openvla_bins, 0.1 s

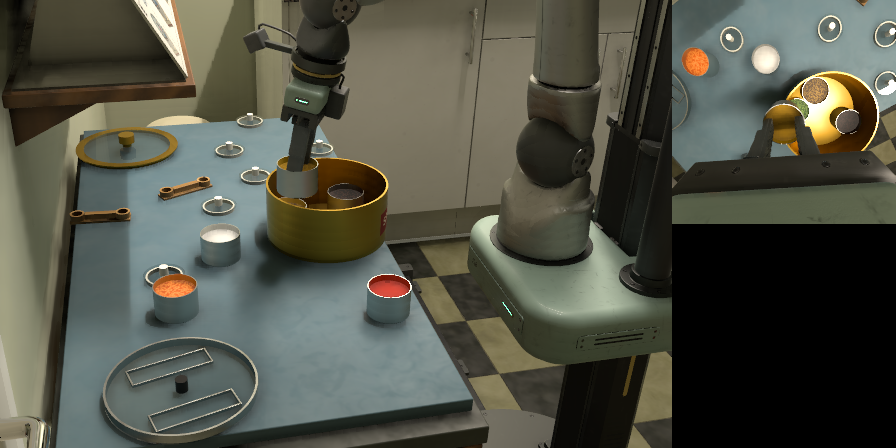R -50 -87 1123, -19 84 50, 23 -46 86, 28. Base. Camera 1452, 2 -88 -48

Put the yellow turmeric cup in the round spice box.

142 123 138 127 119 124 74 128 128 128
